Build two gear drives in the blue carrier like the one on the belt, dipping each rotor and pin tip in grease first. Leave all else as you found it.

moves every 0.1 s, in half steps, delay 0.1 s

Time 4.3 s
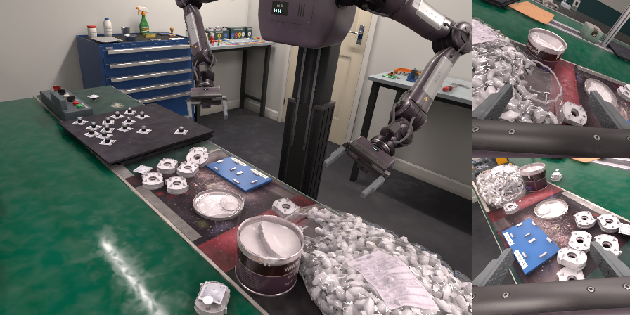C527 R479605524512549414401504489097e454516633 L573605435424535445435471571110e664528514

R421546441529522507468
R420548440531524504500
R423544443531524504500
R429540448530520502500
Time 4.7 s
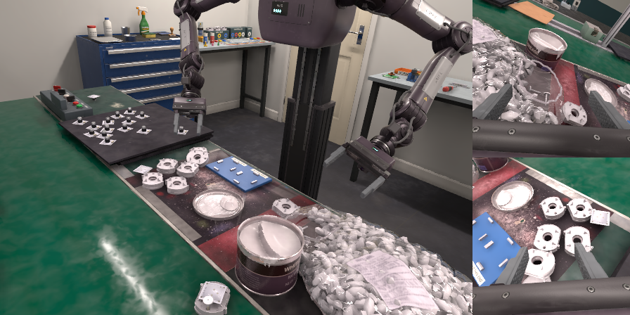C527 R461616510496568427400502507065e453528624 L573605434424535445435471571110e664528514

R443530458523516501500
R461520471516512500500
R484510488
R496502499
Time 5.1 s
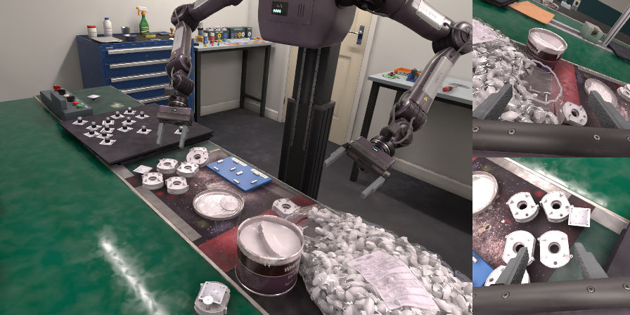C527 R452621503490576436401500516065e452534616 L573605434424535445435471571110e664528514

hold
R500498503500500500500
R502500501
R501502498
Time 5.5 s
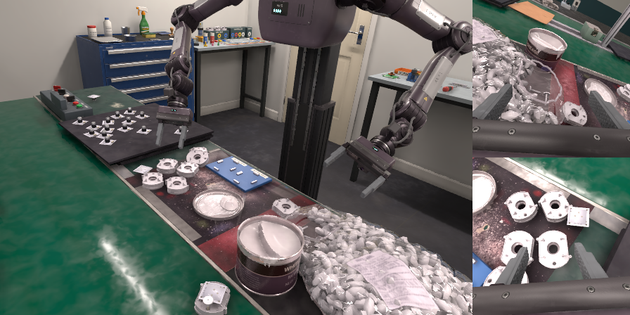C527 R452621503490576436401500516065e452534616 L573605434424535445435471571110e664528514

R500520494
R496538486
R497542482
R496540483500500500500
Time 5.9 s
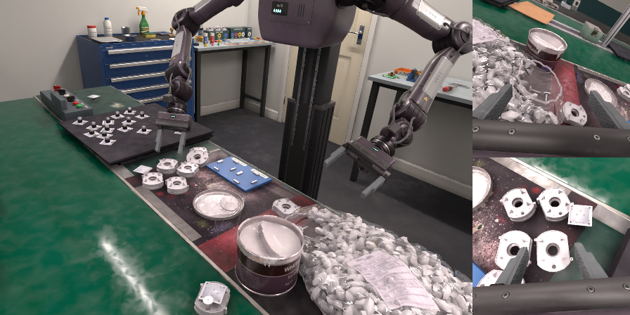C527 R451628500490576436401500516065e454539612 L573605434424535445435471571110e664528514

R498536485
R499530489
R500518494
hold
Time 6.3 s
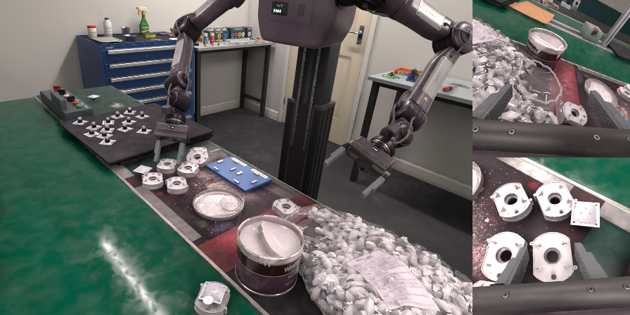C527 R451635497490577437401500516065e455543608 L573605434424535445435471571110e664528514

hold
R502498501500500500482
hold
hold
hold
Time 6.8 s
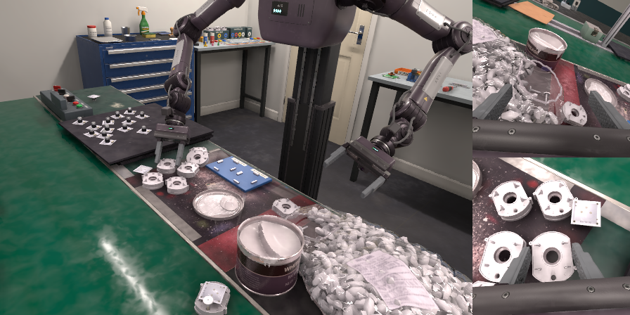C527 R451635497490577437401500516057e455543608 L573605434424535445435471571110e664528514

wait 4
R500496503
hold
hold
hold
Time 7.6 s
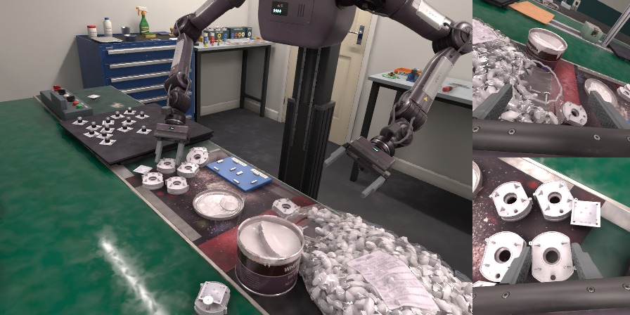C527 R451634497490577437401500516057e455543608 L573605434424535445435471571110e664528514

R503476503
R506452502500502500500
R521432503500508500500
R541424504500516500500
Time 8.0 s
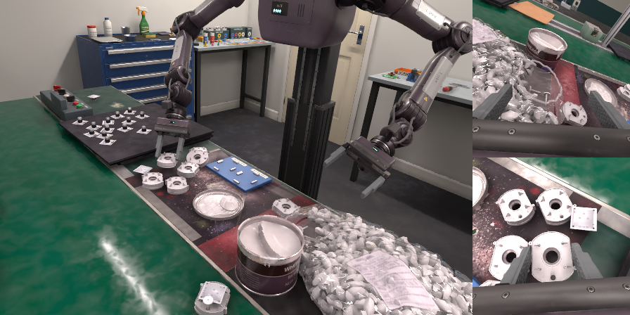C527 R453625498488577437402500518057e454539611 L573605434424535445435471571110e664528514

R565430504500528500500
R584444504500536500500
R588464506500538500500
R584480507499536502500
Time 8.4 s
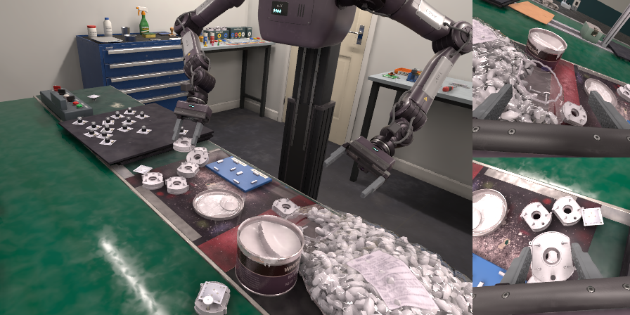C527 R472613499471577443411500545057e457543612 L574605434424535445435471571110e664528514

R580494506499534502500
R573506508500532500500e509540417
R567514508500532500500
R564526509500530500500
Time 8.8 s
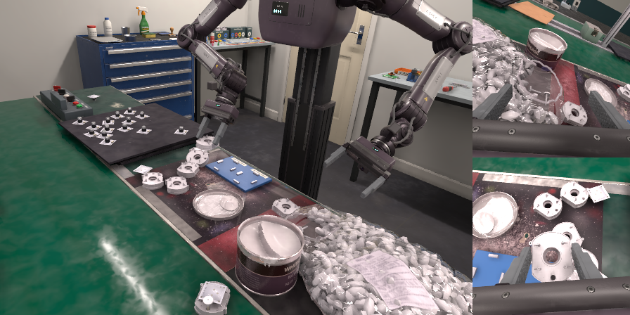C527 R486614500460577450422501563057e460551595 L573606434424535445435471571110e664528514

R566548510502528501500
R556562509502526501500e542522391
R533556505500516500500e538518451
R514540505500506500500e525518498
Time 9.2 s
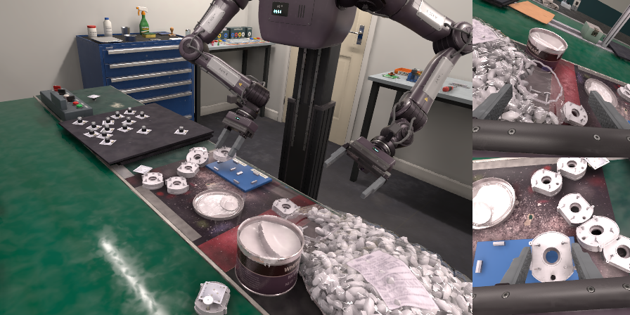C527 R498626501451577458434499575057e467556573 L574606434424535445435471571110e664528514

R505518507498502499500
hold
hold
R500500500
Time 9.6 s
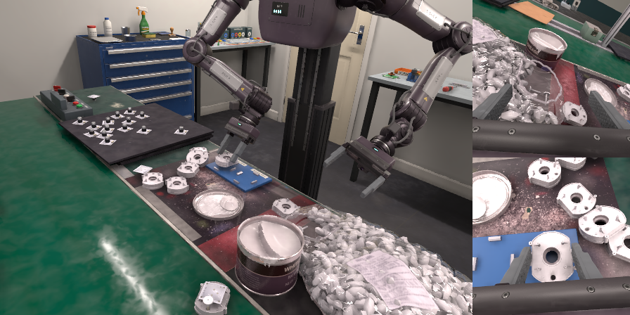C527 R498628501452577458435500576057e468557574 L573605435424535445435471571110e664528514

hold
hold
R499506502
R499516502
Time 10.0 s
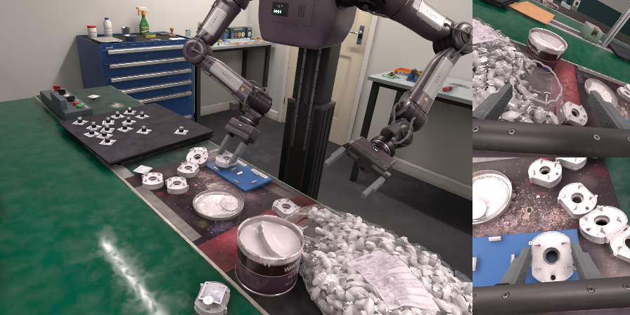C527 R498629501452577458435500576057e469558575 L573605434424535445436471571110e664528514

R500516503
R500510503
R500506503
hold
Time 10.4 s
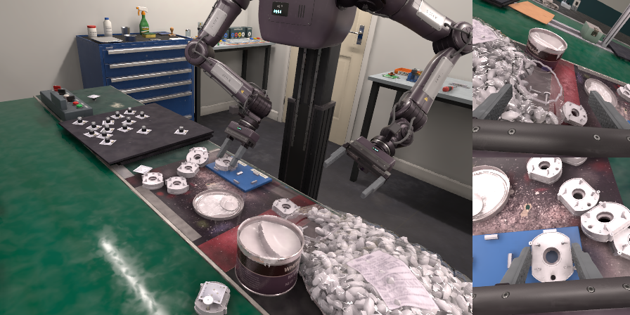C527 R498632501452577458435500576057e470559577 L573606434424535445435471571110e664528514

hold
R500498503500500500515
hold
hold
hold
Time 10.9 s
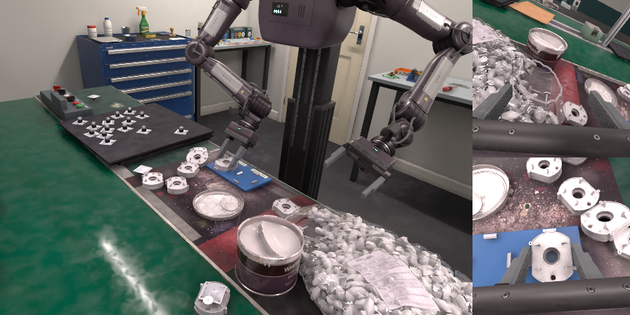C527 R498632501452577458435500576072e470559577 L573606434424535445435471571110e664528514

hold
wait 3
R503476503
R505452504500498500497
R494444498500482500500
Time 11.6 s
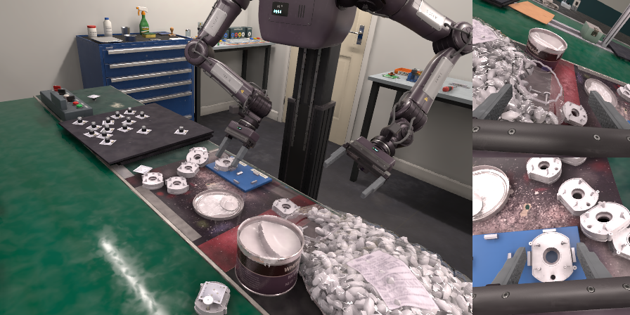C527 R499628501452577458434500576072e468556573 L573605434424535445435471571110e664528514

R479450487500466500500
R464468474499460502500
R454488465497460500500
R451500462498460499500e499492595
